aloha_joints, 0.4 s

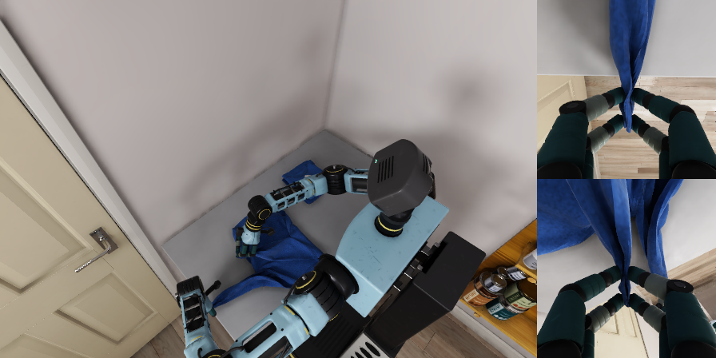R joints 64 -7 -80 71 68 -67 -77, 416 215 123, -1 45 -89, -87 44 23, 0, tips 19 -10 129, 19 6 128, -19 8 129, -19 -8 129. L joints 32 87 -60 106 79 -64 20, 370 443 52, 1 0 -100, -100 0 -1, 1, tips 18 11 129, 19 -7 128, -19 -8 129, -19 8 129. Torso joints 746. Base. Camera -25 480 1146, 48 -44 -76, -69 -72 -2
[0.560, 1.524, -1.039, 1.849, 1.382, -1.118, 0.357, 0.01, 0.018, 0.011, 0.129, 0.019, -0.007, 0.128, -0.019, -0.008, 0.129, -0.019, 0.008, 0.129, 1.109, -0.127, -1.400, 1.237, 1.193, -1.172, -1.339, 0.00, 0.019, -0.010, 0.129, 0.019, 0.006, 0.128, -0.019, 0.008, 0.129, -0.019, -0.008, 0.129, 0.746, 0.000, 0.000, 0.000]

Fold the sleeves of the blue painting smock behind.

[0.560, 1.524, -1.039, 1.849, 1.383, -1.118, 0.358, 0.00, 0.018, -0.007, 0.120, 0.019, 0.018, 0.113, -0.019, 0.017, 0.113, -0.019, -0.017, 0.113, 1.064, -0.180, -1.428, 1.126, 1.176, -1.095, -1.441, 0.00, 0.019, 0.008, 0.120, 0.019, -0.019, 0.112, -0.019, -0.018, 0.113, -0.019, 0.018, 0.113, 0.746, 0.000, 0.000, 0.000]
